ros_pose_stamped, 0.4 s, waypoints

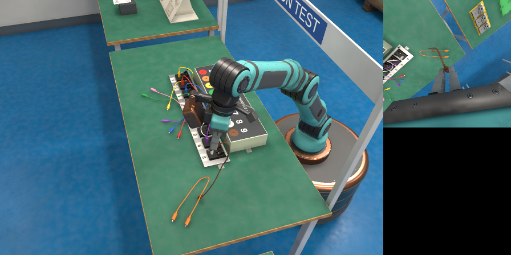R 748 524 1194, 16 12 -98, 31 94 16, 11. Base. Camera 925 1175 1962, -11 -68 -72, -99 17 0
pose: {position: {x: 0.7483, y: 0.5243, z: 1.1941}, orientation: {x: 0.162, y: 0.982, z: 0.072, w: 0.070}}
gripper: {position: 0.0106}
base: {forward: 0.0000, left: 0.0000, turn_left: 0.000}

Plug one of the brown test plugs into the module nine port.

pose: {position: {x: 0.7367, y: 0.5354, z: 1.2092}, orientation: {x: 0.158, y: 0.980, z: 0.087, w: 0.081}}
gripper: {position: 0.0000}
